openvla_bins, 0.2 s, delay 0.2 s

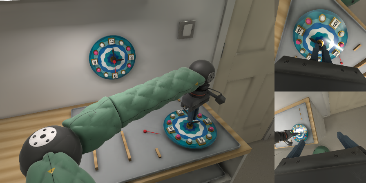R 543 -148 608, -24 61 75, 94 -4 34, 110. L 223 107 723, 2 83 56, -80 35 -49, 12. Camera 583, -2 -82 -57

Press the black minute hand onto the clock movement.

128 128 128 128 128 128 255 129 130 128 128 128 128 0
